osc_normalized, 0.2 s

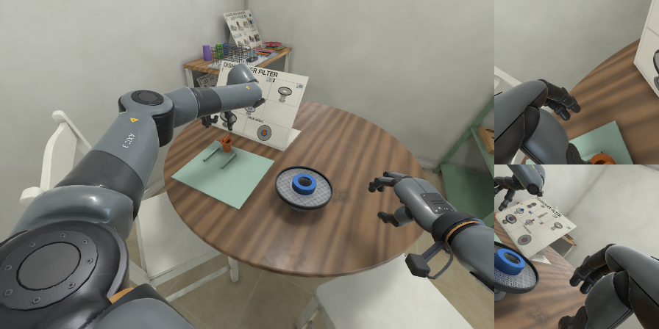R 529 -52 163, 45 31 -84, 68 48 55, 42, tips 17 17 124, 26 76 125, 6 76 124, -13 40 67. L 663 517 115, 0 0 -100, 24 -97 0, 76, tips 17 0 124, 28 -93 125, 6 -93 125, -13 -40 66. Base. Head 32 41. Camera 121 45 527, 64 40 -66, 53 -85 0

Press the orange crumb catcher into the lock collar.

[0.000, 0.000, 0.000, 0.000, 0.000, 0.000, 0.11, 0.000, 0.000, 0.000, 0.000, 0.000, 0.000, 0.000, 0.000, 0.000, 0.000, 0.000, 0.000, 0.013, -0.146, -0.003, 0.000, 0.000, 0.000, -0.60, 0.000, 0.000, 0.000, 0.000, 0.000, 0.000, 0.000, 0.000, 0.000, 0.000, 0.000, 0.000, 0.000, 0.000, 0.000, 0.000, 0.000]
